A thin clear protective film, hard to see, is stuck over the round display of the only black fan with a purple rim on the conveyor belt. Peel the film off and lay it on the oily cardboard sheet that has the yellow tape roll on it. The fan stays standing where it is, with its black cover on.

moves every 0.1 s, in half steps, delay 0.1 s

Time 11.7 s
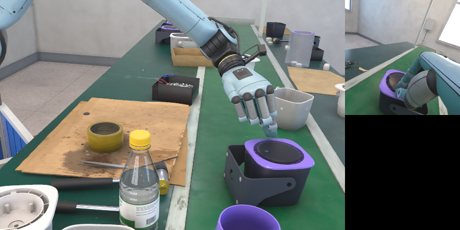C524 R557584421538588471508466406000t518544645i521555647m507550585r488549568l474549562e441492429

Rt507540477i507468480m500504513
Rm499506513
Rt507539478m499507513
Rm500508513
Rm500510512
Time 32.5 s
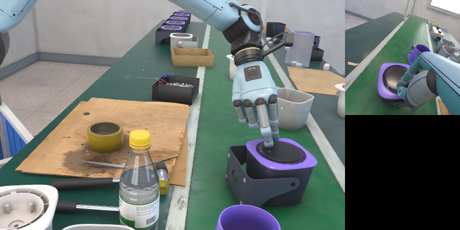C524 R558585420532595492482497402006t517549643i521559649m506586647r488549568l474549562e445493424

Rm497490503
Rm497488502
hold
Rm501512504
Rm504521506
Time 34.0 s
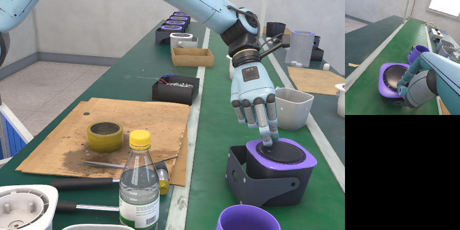C524 R558585421534593486482492402005t517551642i521561649m505587645r488549568l474549562e445494426

R496510499479476494500m500494502
R498508493491464496500m501488502
R497508490497460498500m501487502
R498508493500468500500m501486501
R499510494m501484499
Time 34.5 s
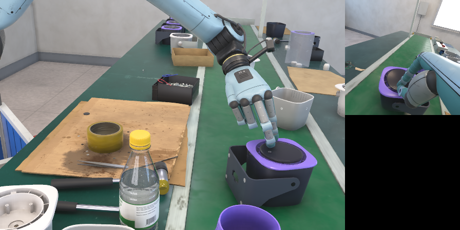C524 R557585420540589479497478402006t517551642i521560649m505590651r488549568l474549562e441492427

hold
Rt507534480m500486497
hold
R501512498503498500500
Rm500505500
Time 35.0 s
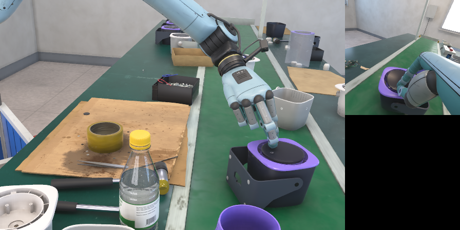C524 R557585420542589481505477403006t517550643i521560649m506588652r488549568l474549562e439490426

Rm501518500
Rm501519500
R501510498m501523501
Rm500520500
Rm499509501
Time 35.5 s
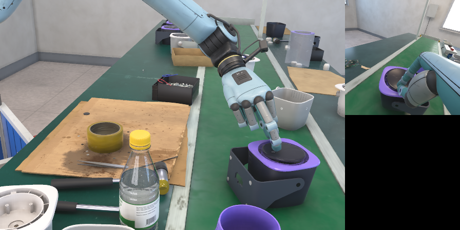C524 R557585420542589482505478403016t517552642i521561649m507610652r488549568l474549562e439490426

Rt508532481m498493501
hold
hold
hold
Rt514531482
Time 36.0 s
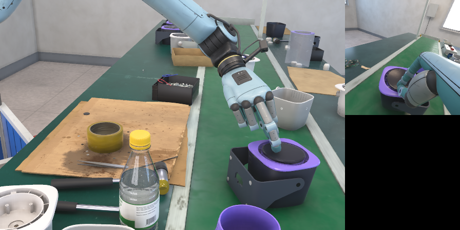C524 R557585420542589483505479402015t517551642i521561649m505608653r488549568l474549562e439490426

Rt518531482
Rt520531481
Rm500499500
hold
hold
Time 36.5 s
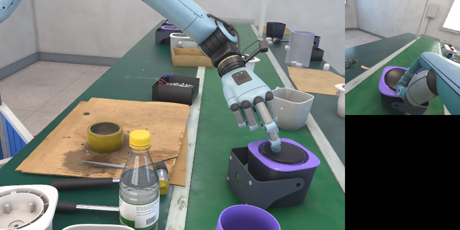C524 R557586420542589482505478402016t520551643i521561649m505607653r488549568l474549562e439490426

Rm500501500
hold
hold
R498502499500496500500t515532481
R498498499497490500500t517532481
R498496496497478500500t520531480
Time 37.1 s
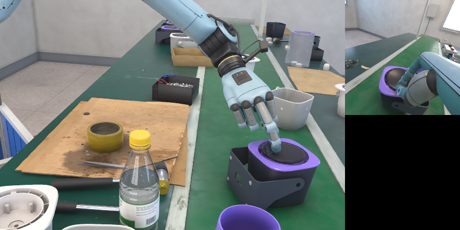C524 R557586420542589483505478403016t521551643i521561649m505608653r488549568l474549562e439490426

R498494493498466499500t522531480m499497500
R499492492498458499500t519531480
R496496492501456498500i505471484
R496500495500468500500t500525485i502487492
Rt488516491i500501500
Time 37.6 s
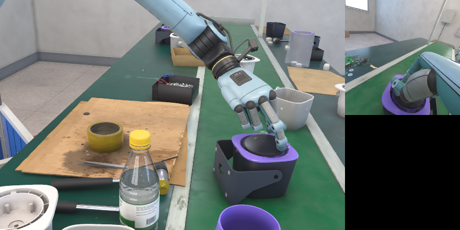C524 R557584419545589490526477406000t544561637i525535637m504606653r488549568l474549562e432486422

R498502499501492498500t487513494i499503502
Rt491515491i500501501m500497500
Ri500499500
hold
Rt492514491
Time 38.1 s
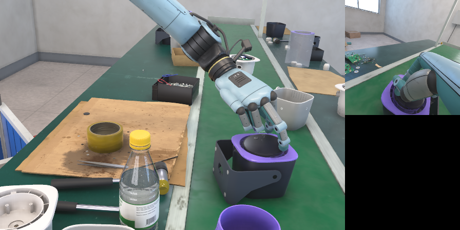C524 R557585419546589494534477409000t540565636i524538638m504607653r488549568l474549562e430484420

Rm500498500
R500500500500500500500
Ri500497498m500499500
Ri501495496
R500496500i501495497
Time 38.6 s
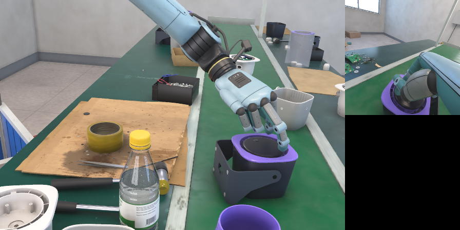C524 R557585419546589495534477409000t540566634i524540639m504605653r488549568l474549562e430484420

R500492500
R500488500
R500484500
R500480500
R500478500
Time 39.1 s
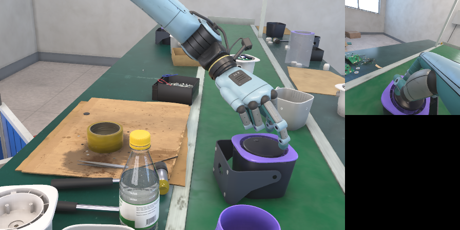C524 R557583419546589495534477409000t540567634i524540639m504605653r488549568l474549562e429484420

R500474500
R500470500
R498472499
hold
hold
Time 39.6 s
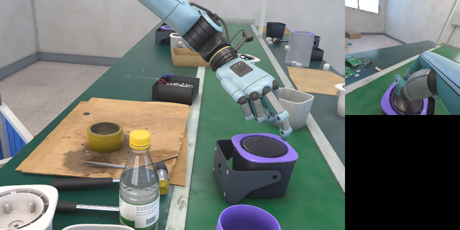C524 R557578419546589495534477409000t540567634i524540639m504605653r488549568l474549562e427483419

hold
R500498500
hold
Rt491510495i500498498m500501499
Rt481466514i500510504m501483497
Rt480457513i500510503m500482500
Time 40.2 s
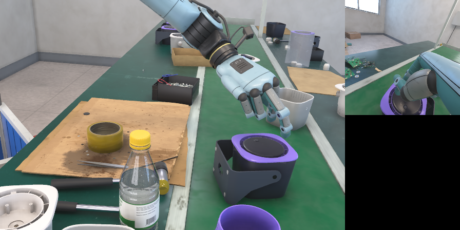C524 R557577419546589495534477409000t540566635i524540639m504604652r488549568l474549562e426482419

Rt480457511i500510503m499486502
Rt482465506i500510503m499487501
Ri501512505m500484499
Ri500514505m501483497
Ri500515505m501486497
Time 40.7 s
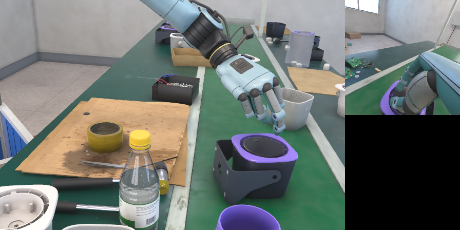C524 R557577419546589495534477409027t520519648i524551641m504576652r488549568l474549562e426482419

Ri500515504
Ri501516503
Ri501516503
Ri501518503
Ri501516502
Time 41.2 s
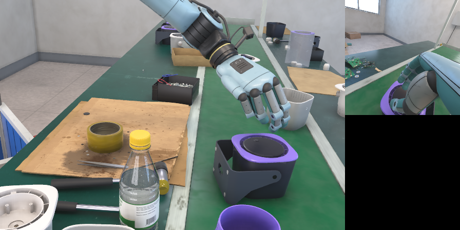C524 R557577419546589495534477409036t519517648i525577648m505565649r488549568l474549562e426482419

hold
hold
Rt498500500i500501500
Rt503499501m501484489
Rm501480487
Rt504500500m502481486
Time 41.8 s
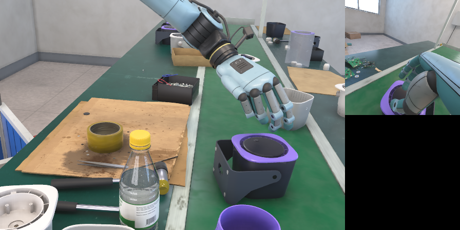C524 R557577419546589495534477409041t519516648i525590649m505561647r488549568l474549562e426482419

Rm501483484
Rm500486484
Rm500490487
Rm500495490
Rm500498492
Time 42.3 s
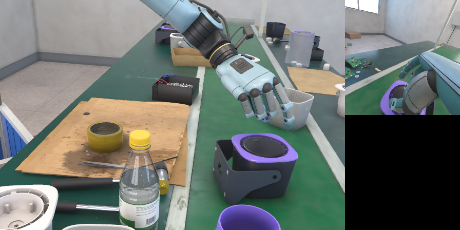C524 R557577419546589495534477409027t523517648i525590649m506532621r488549568l474549562e426482419

Rm500500493
Rm500500493
Rm500501493
Rm500501493
Rm500501493
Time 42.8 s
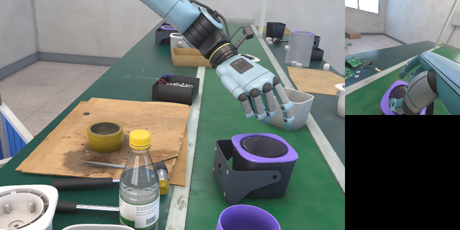C524 R557577419546589495534477409026t523516648i525590649m506531608r488549568l474549562e426482419

Rm500501493
Rm500502493
R497498498502508501500m500502493
R492498494505516504500m500503494
R486496489508528506500m500503494
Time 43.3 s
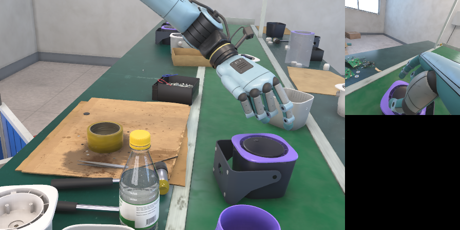C524 R557577419546589494533477408027t523516648i525590649m506533596r488549568l474549562e426482419

R482496487510536507500m500503494
R482496487511542508500m500503494
R484498488511546508500m500503494
R487500488512546511500m500504494
R487500490512546511500m500504495
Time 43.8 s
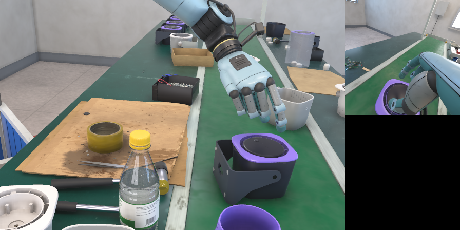C524 R554576416540591490511484402030t523516648i525590649m506539586r488549568l474549562e430484420

R489500492512546511500m500504495
R492502494512546511500m500505496
R494504495512546511500m500505496
R495506496513546510500m500504497
R497506498513546510500
